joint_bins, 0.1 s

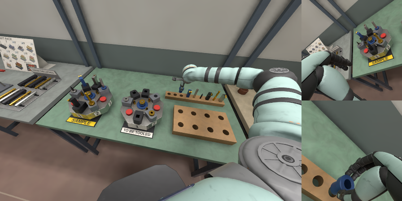R joints 70 77 -81 92 72 -71 104, 552 -428 970, 0 0 -100, 80 -60 0, 27, tips 13 18 104, 20 57 105, 5 58 105. L joints 73 140 -33 137 147 -79 55, 270 328 1276, 0 0 -100, -100 0 0, 81, tips 13 10 103, 18 -89 104, 3 -90 105. Torso joints 306. Base. Head -19 44. Camera 102 -28 1435, 63 -23 -74, -33 -95 2

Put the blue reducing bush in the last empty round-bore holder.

137 125 126 137 135 113 142 39 128 128 128 128 128 128 128 128 128 128 128 129 128 128 128 128 255 128 128 128 128 128 128 128 128 128 128 128 128 128 128 128
